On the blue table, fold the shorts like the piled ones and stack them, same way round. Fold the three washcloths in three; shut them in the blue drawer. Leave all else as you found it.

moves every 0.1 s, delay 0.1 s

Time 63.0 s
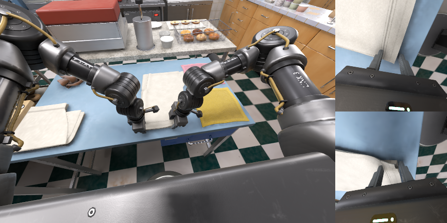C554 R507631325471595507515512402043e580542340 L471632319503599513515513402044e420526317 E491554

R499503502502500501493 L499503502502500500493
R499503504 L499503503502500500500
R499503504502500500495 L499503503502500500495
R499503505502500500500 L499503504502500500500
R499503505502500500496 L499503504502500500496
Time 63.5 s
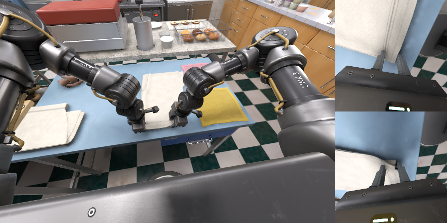C554 R507632326471595509515514402032e580542341 L470632320503599516515516402033e421526318 E491554

R499503505503500501500 L499503505503500500500
R499503505503500500496 L499503504503500501495
R499503506 L499503505503500501500
R499503505502500500495 L499503505502500500496
R499503506 L499503505503500500500
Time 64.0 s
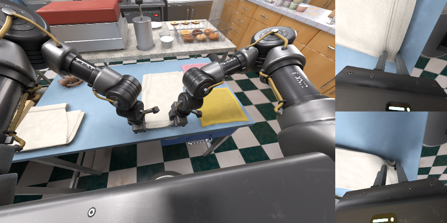C554 R507632327470595512515517403021e579543341 L470632321502598520515519403022e422526318 E491554

R499503504502500501496 L499503505503500500495
R499503505502500501500 L499503505503500500500
R500503504502500500495 L499503505503500500495
R500503505502500500500 L499503505
R500503504502500500496 L499502504502500501495
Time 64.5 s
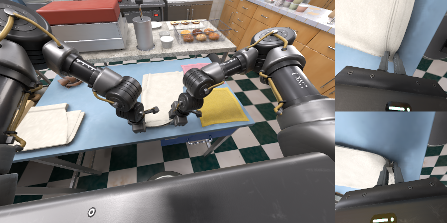C554 R506632328469594515515521403014e580543341 L470632322502597524515523404015e423526318 E491554

R500503503502500500500 L499503505503499501500
R500503503501500500494 L499503504502500501496
L499503503501500500500
L499503502500500500497
L499503502500500500497
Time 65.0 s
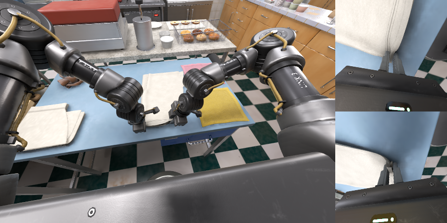C554 R506632329469593517515523404012e580543341 L470632323502596527515526405012e424526318 E491554

L499503502500500500490
hold
L499503501500500500495
L499503501500500500495
L499504501500500500495
hold
R501504501 L499503501
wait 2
R501503501
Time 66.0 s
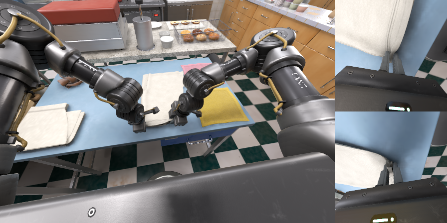C554 R506632329469593517515523404012e580543341 L470632323502596527515527405011e424526318 E491554

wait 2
R500495501501501499500 L498495502
R499486501502501499500 L497486503500500501500
R497479502503500499500 L497479503
R497476501503500500500 L497476501500500501500
R498476500 L498475501
R498476500502501500500 L498475502500500501500
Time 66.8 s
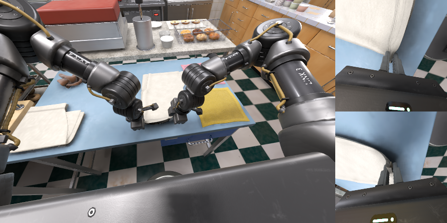C554 R506624329469593521515526405011e578535340 L469624323501596527515527405010e422517315 E491554

R498476502502500500500 L497475503501500501500
R497475502503500500500 L497475503502500501500
R497474502 L497475503
R497473502502500500500e499474493 L497473503502500500500e496476487
R497473503502500500500e499474492 L497473503502500500500
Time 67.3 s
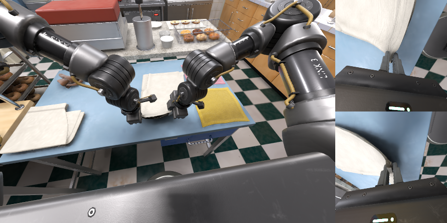C554 R504612330469592524514529405011e577524337 L468612325500596529515529405010e420507310 E491554

R497472503502500500500e501475492 L497472503502500500500
R497472503502500500500e502477492 L497472503502500501500
R497472504502500501500e503478491 L496472504502500501500
R496472504503500501500 L496472504502500501500
R497471504 L497472504502500500500
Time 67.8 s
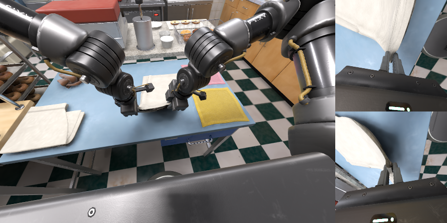C554 R503598332469591527514533407011e577512333 L466598327500595533514532406010e416496303 E491554

R496471504502500500500 L497472503503500500500
R496471504502500500500 L496472504
R497472504503500500500 L497472504502500501500
R497473504 L497473504502500501500
R499482502502500500500 L498482502
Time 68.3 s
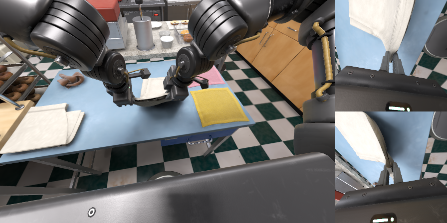C554 R501585334468590531514537408011e579503328 L465585328499593536514536408010e413488295 E491554

hold
R500499500
hold
hold
L500500499
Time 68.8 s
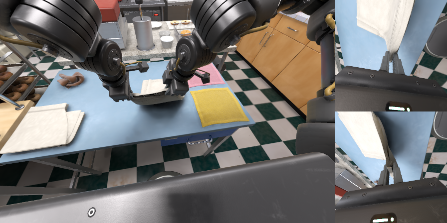C554 R501582334468589532514538408011e579502327 L464582329499593537514537408010e412487294 E491554

hold
hold
hold
hold
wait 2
R498490503 L498490502501500500500
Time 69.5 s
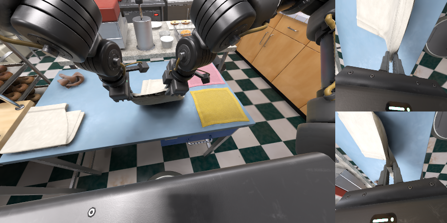C554 R501581334468589532514538408011e579502328 L464582329499593537514537408010e412487294 E491554

R497480506502500501500 L497480506502500500500
R495472508 L496473508503500500500e494486483
R495472506503499501500 L495473507503500500500
R495472507503499501500e502484488 L495473507503500501500
R496474508503500500500 L496473507503500501500
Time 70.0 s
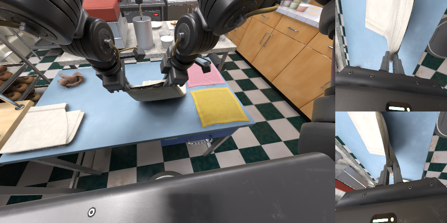C554 R499570338467588535514541410011e580496324 L462570332499591541514540410010e410482288 E491554

R496473509503500500500 L496473508503500501500
R496474508 L496474508503500500500
R495474507503500501500 L496474508503500500500
R495473507503500501500 L496473507503500500500
R496472507503500501500 L496473507503500501500
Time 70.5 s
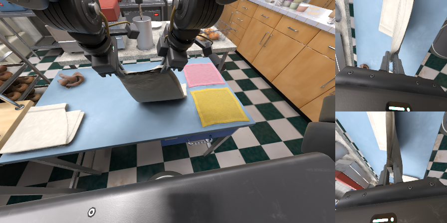C554 R496558342466586538514545412011e580490319 L461557336498589545514545412010e408478281 E491554

R496473507502500501500 L496473507503500501500
R496473507503500501500 L496474507503500500500
R496473508503500500500 L496473507503500500500e499491486
R496473507503500500500 L496473507e501491487
R496473507503500500500 L496472507503500501500e503491488
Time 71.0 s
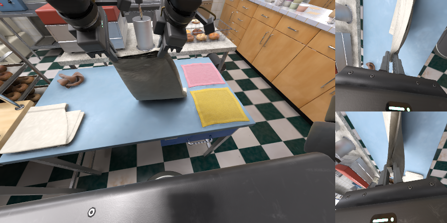C554 R495545345466584542513548413011e580485315 L459544339498587549513549414010e407474275 E491554

R496472506503500501500 L496473507e502492489
R497472507503500501500 L497473507503500501500
R497472507503500501500e496487487 L497473507503500500500
R497472507503500500500e496484483 L497472507503500500500
R496472507503500500500e495482480 L496472507503500500500
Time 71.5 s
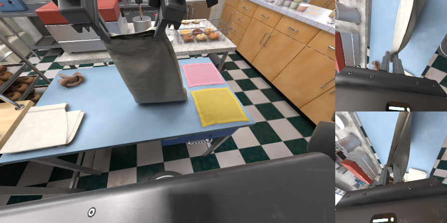C554 R493531349465582545513552416011e578479309 L457531343498585553513553416010e408470270 E491554

R496473506503500500500e494485483 L496474506503500501500
R498483504e497491491 L497483504
R499492502
hold
hold
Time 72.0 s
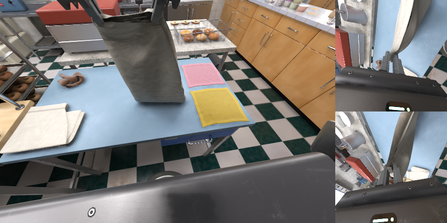C554 R492525351465581547513554417011e576476305 L456525345497583555513555417010e409469268 E491554

hold
hold
hold
R501498499 L500498499
R501492500e501493499 L500492500e500493500
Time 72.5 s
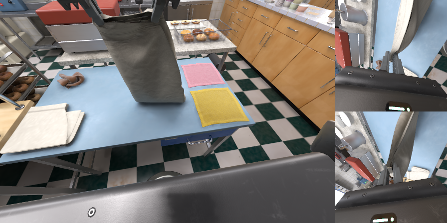C554 R492525351465581547513554417011e576476305 L456525345497583555513555417010e409469268 E491554

R500482500e501484499 L500483500e500484500
R500474499e500476499 L501474499e501477499
R500470498e500474498 L500470498e502474498
R500471498e500475498 L500472499e501475499
R500474499e500476499 L500476500e500476500
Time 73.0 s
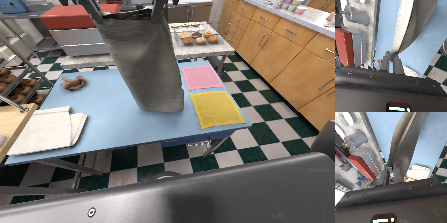C554 R492523351465581547513554417011e576475305 L456522345497583555513555417010e410468267 E491554

R500479500e501477501 L500480500e500477501
R500485501e502480503 L500485500e498480502
hold
hold
hold
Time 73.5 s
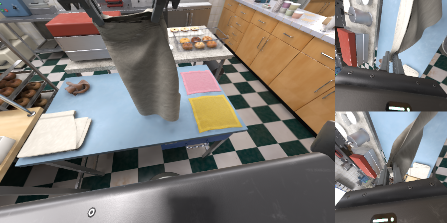C554 R492525351465581547513554417011e576476305 L456525345497583555513555417010e409469268 E491554

hold
hold
hold
hold
hold
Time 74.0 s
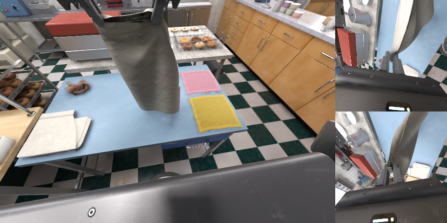C554 R492524351465581547513554417011e576476305 L456524345497583555513555417010e409469268 E491554

hold
hold
hold
hold
hold
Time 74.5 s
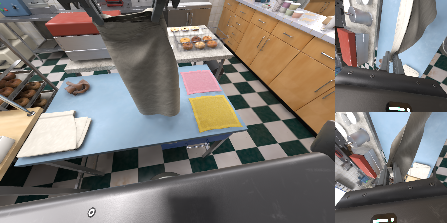C554 R492524351465581547513554417011e576476305 L456524345497583555513555417010e409469268 E491554

hold
hold
hold
hold
hold
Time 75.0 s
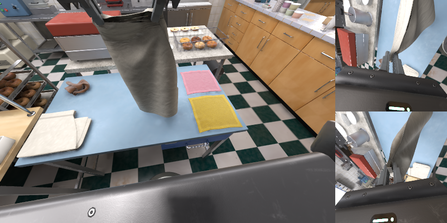C554 R492524351465581547513554417011e576476305 L456524345497583555513555417010e409469268 E491554

hold
hold
hold
hold
hold
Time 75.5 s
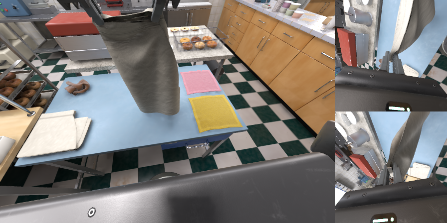C554 R492524351465581547513554417011e576476305 L456524345497583555513555417010e409469268 E491554

hold
hold
hold
hold
hold
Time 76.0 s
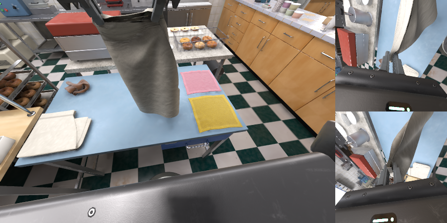C554 R492524351465581547513554417011e576476305 L456524345497583555513555417010e409469268 E491554

hold
E511495
E536484
E570469
E603454
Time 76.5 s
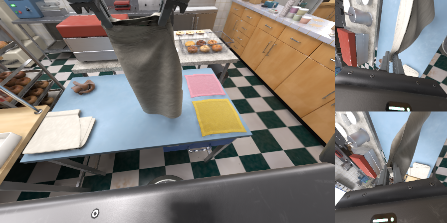C551 R505525350470581551503554416011e584477295 L469525349503583555503555417010e414470278 E498551

E627444
E636440
E628443
E605453
E571469
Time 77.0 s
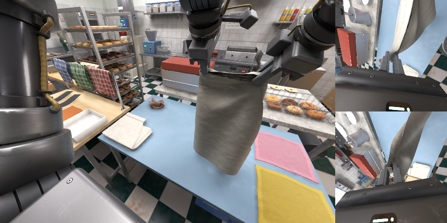C535 R577531321507581559452554431011e607483229 L547531341536583542452555432010e460476318 E535535

hold
hold
hold
hold
hold
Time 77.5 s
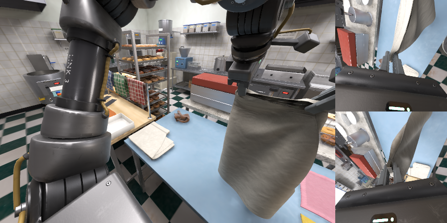C531 R589533310515581557443554438011e606484215 L562533334541583537443555439010e473477322 E543532

hold
hold
hold
hold
hold
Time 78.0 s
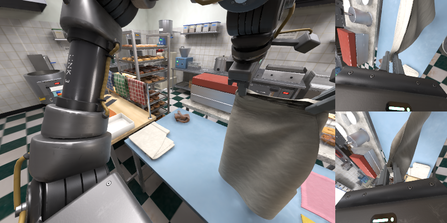C531 R589533310515581557443554438011e606484215 L562533334541583537443555439010e473477322 E543532

hold
hold
hold
hold
hold
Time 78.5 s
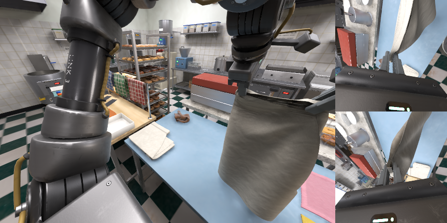C531 R589533310515581557443554438011e606484215 L562533334541583537443555439010e473477322 E543532

B496500495
B487500484
R499499498 B476501470
R498497494 L498497494 B466501457
L498496492 B457502447
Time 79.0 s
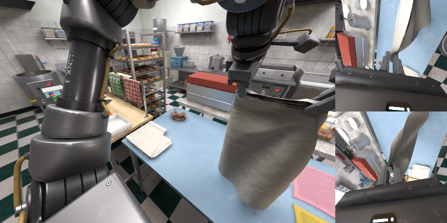C532 R589533309515581557443554438011e605484214 L562533334541584536443554438010e472477321 E543532

R498497493 L499497494 B449503438
B444504430
B440504426
R499499500 B437504424
B434505421
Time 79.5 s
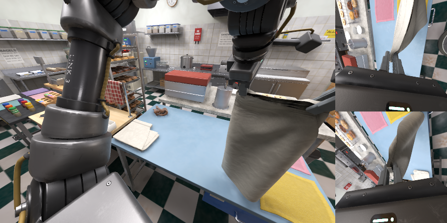C532 R589533309515581557443554438011e605484214 L562533334541584537443555438010e472477322 E543532

B436505422
R498498498 B439504426
B443504432
B449503438
B456503447
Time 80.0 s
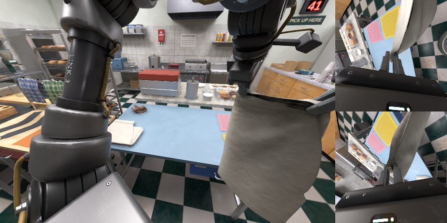C531 R589533309515581557443554438011e606484215 L562533334541583537443555439010e473477323 E543532

B466502459
R500500503 B475501471
L501501504 B485501484
R500501505 L499501505
L499501505499500500500 B500501502
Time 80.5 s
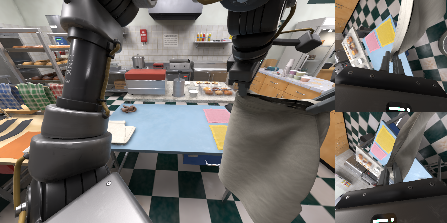C531 R589532309515581557443555438011e606484216 L562532334541583537443555439010e473477323 E543532

B501501509
B501501515
R499498498501500500500 B500501522
R498498498 L498499498 B500501528
B500501535
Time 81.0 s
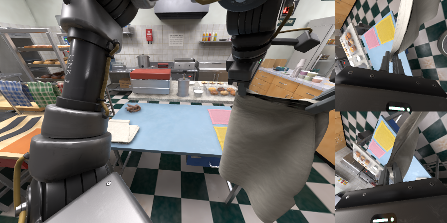C531 R589533310515580558443555438011e606484215 L562533334541584537443555438010e472477323 E543532

R498500501 B500501541
B500501546
L499500501 B500501552
B500501556
L498499499 B499501561
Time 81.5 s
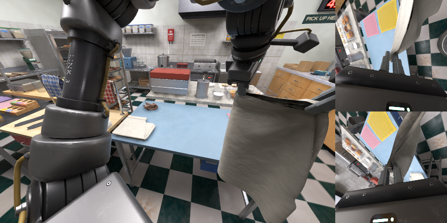C531 R588533310515580557443554438011e606484213 L561533334541584536443555438010e475477323 E543532

R498499500 L498499499 B499501566
B500501570
B500501575
B500501576
B499501579
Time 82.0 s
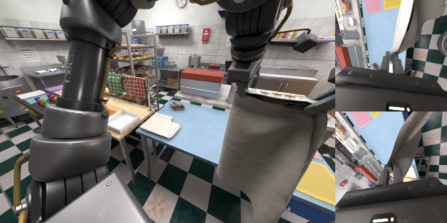C532 R588533310515581557443554438011e606484215 L561533334541584536443555438010e472477322 E543532

L499499499 B499501582
B499501586
B499501588
B499501587
B499501589
